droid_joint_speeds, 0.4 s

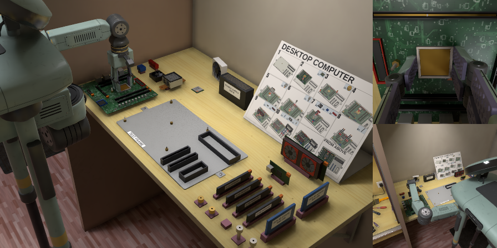R joints -95 100 85 104 79 93 81, 588 331 882, 0 0 -100, -100 1 0, 44. Torso joints 618. Base. Camera -71 -976 1761, 48 65 -60, 80 -59 0

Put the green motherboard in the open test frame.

[0.12, 0.16, -0.19, 0.28, -0.22, 0.06, -0.44, 0.72, 0.000, 0.000, 0.000, 0.000]
